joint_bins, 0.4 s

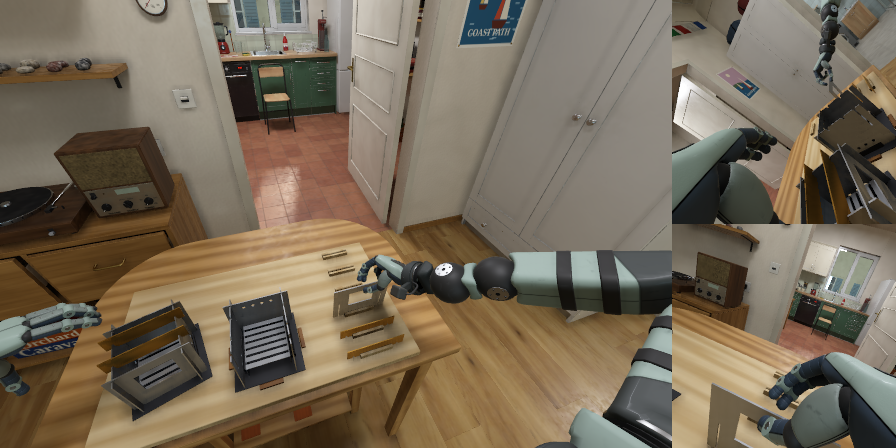R joints 146 66 13 129 4 17 -37, 484 -213 148, 20 54 -82, 98 -7 19, 16, tips 13 25 104, 20 53 105, 5 53 105, -8 33 55. L joints 169 85 21 106 41 -43 -109, 445 305 233, 19 -37 -91, -42 81 -42, 81, tips 13 22 96, 18 -101 97, 3 -102 98, -10 -102 95. Torso joints 739. Base. Camera 134 -26 644, 73 -24 -63, -32 -95 0

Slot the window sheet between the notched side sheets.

112 126 130 124 116 131 121 28 129 132 127 128 125 127 128 126 128 128 128 128 128 128 128 128 129 128 128 255 128 128 128 128 128 128 128 128 128 128 128 128 128 128 128 128
